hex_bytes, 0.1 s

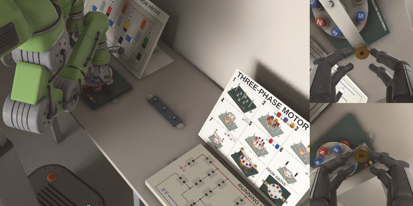R -197 1107 1104, 0 100 0, 8 0 -100, 34, tips 19 -26 147, 18 25 147, -18 25 146, -18 -25 146. L -300 1108 1277, 0 100 0, -100 0 -7, 34, tips 19 25 146, 18 -25 146, -18 -24 147, -18 25 146. Base. Camera 2005, 0 75 66, 100 0 0

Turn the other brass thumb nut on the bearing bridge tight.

80182F7FC7FE80D545BAD800800800800800800800800800800800800809832806801802545BBD800800800800800800800800800800800800800800800
